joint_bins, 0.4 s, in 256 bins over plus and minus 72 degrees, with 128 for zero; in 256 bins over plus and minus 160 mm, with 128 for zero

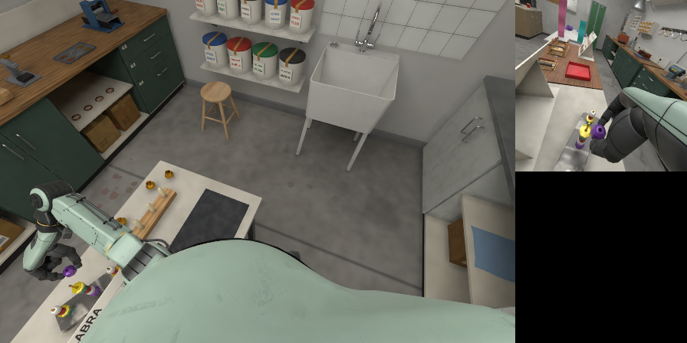R joints -40 35 67 40 -99 -57, 423 481 205, -25 -9 -96, -35 94 0, 15, tips 20 32 148, 21 80 150, 8 53 81, -13 50 71. Torso joints 841. Base. Camera 97 -22 953, 53 -18 -83, -32 -95 0

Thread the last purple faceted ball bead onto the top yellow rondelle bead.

126 131 124 128 128 126 0 129 128 128 128 128 128 128 128 127 128 128 128 128 128 128 128
